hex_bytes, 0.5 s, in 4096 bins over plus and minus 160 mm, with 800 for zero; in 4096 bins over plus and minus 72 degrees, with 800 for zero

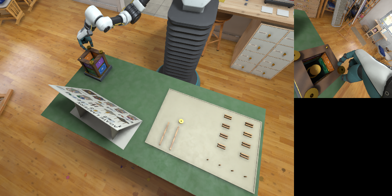R -402 653 731, 1 100 3, -100 1 -5, 8, tips 1 31 125, 30 64 125, 7 44 69, -10 42 61, -22 41 55. Base. Camera 823, -3 88 47, 100 4 0

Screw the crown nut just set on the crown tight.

800800800800800800FFF8A887A7F37987787D9800800800800800800800800800800800800
